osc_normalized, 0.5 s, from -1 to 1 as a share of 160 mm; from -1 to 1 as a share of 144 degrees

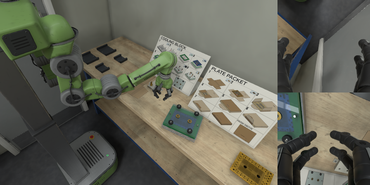R 477 -388 134, 0 0 -100, -34 94 0, 24, tips 19 -20 147, 18 20 147, -18 20 147, -18 -20 147. L 134 489 -9, 0 0 -100, -70 71 0, 126, tips 18 74 147, 18 -74 147, -18 -74 147, -18 74 147. Base. Camera -91 -759 832, 50 50 -71, 71 -70 0

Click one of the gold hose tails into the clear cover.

[0.386, 0.580, 0.065, 0.000, -0.001, 0.063, 0.61, 0.000, 0.000, 0.000, 0.000, 0.000, 0.000, 0.000, 0.000, 0.000, 0.000, 0.000, 0.000, 0.001, 0.002, -0.001, 0.000, 0.000, 0.000, -1.00, 0.000, 0.000, 0.000, 0.000, 0.000, 0.000, 0.000, 0.000, 0.000, 0.000, 0.000, 0.000, 0.000, 0.000, 0.000]
